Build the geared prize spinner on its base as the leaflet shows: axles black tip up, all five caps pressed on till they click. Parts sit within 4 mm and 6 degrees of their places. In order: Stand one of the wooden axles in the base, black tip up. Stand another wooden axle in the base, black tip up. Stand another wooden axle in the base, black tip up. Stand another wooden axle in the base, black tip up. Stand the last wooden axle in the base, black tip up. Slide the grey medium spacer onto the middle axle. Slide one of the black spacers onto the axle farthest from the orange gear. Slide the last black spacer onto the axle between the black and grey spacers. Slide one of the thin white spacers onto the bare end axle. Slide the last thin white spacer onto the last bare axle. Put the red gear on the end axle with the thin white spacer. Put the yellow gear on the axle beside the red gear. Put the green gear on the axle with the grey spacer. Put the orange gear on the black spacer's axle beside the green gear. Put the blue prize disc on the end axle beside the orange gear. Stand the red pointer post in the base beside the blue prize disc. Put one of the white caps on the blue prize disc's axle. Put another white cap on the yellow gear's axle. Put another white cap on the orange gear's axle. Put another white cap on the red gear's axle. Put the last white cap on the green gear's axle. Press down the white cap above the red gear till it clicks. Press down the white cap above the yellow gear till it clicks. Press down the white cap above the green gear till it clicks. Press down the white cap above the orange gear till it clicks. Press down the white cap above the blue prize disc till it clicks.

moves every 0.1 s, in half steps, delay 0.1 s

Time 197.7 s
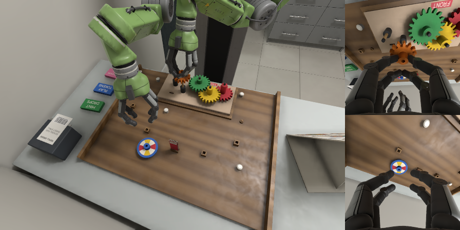C557 R465610319504597474599500515034t518475646i518525646m482524646r482475647e481573407 L496612365483594470587500450016t519517646i518485646m482493644r482505644e570588410

R501498502
hold
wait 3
R491494504500510500500 L502502503500490500500
R480492510500520500500 L504506505500484500500
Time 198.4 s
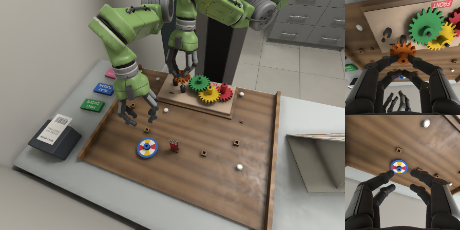C557 R465610319504597474599500515034t518475646i518525646m482524646r482475647e481573407 L496612365483594470587500450016t519517646i518485646m482493644r482505644e570588410

R468492514500538500500 L502508503500488500500
R462494516500550500500 L502506503
R459498516500554500500 L501506502
R464500515500548500500 L501506502
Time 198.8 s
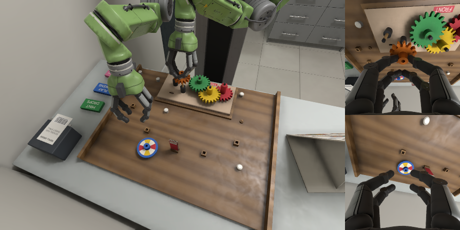C557 R459609321498597474600500491034t518475646i518525646m482524646r482475647e481572408 L496614365485594469590500457016t519517646i518485646m482493644r482505644e569589410

R472504513500534500500 L501508502
R480506510500522500500 L501510502
R489504506
hold
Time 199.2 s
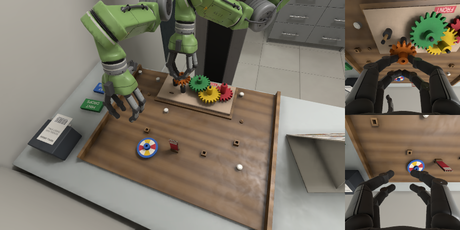C557 R452610324491597476594499465034t518475646i518525646m482524646r482475647e480572409 L496615365485594469590500457016t519517646i518485646m482493644r482505644e570590411

hold
R501498502
hold
hold
L504500502
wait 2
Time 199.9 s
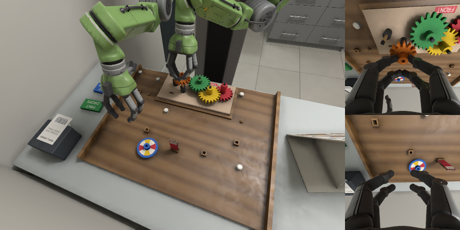C557 R451611324491597476593500464034t518475646i518525646m482524646r482475647e479572409 L496616365485594469590500457016t519517646i518485646m482493644r482505644e570590411

L501498502
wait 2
L501514502
L501528502
L500538503
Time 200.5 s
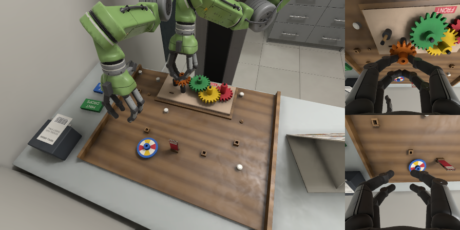C557 R451610324491597476593500464034t518475646i518525646m482524646r482475647e479572409 L496617365485594469590500457016t519517646i518485646m482493644r482505644e570590411

L500536503498498501500
L501528502
L501516502
L501506502
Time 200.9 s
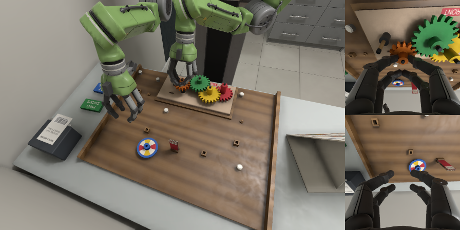C557 R451611324491597476593500464034t518475646i518525646m482524646r482475647e479572409 L496624365485594469591500458016t519517646i518485646m482493644r482505644e572594411

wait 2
Lt500492497i500510496m500505498r500495498
L501500502t500497499i500504499m500502499r500498499
Lt500501500i500499500m500499500r500501500
R503500500 L503496500m500499500r500501500
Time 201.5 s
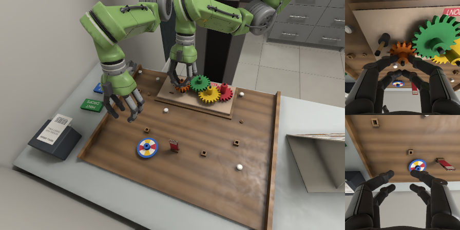C557 R451610324491597476593500464034t518475646i518525646m482524646r482475647e479572409 L496625365485594469591500458017t519517646i518484646m482493644r482506644e572594412

R509512488498500501500 L503476498t500502500i500499500m500498500r500502500
R518528471497498502500 L507452490t500502500i500498500m500498500r500502500
R527554452495490504500 L523436460502500499500t500505500i500496500m500495500r500505500
R535572441492486503500 L539434425505498496500t500507500i500492500m500487502r500514502
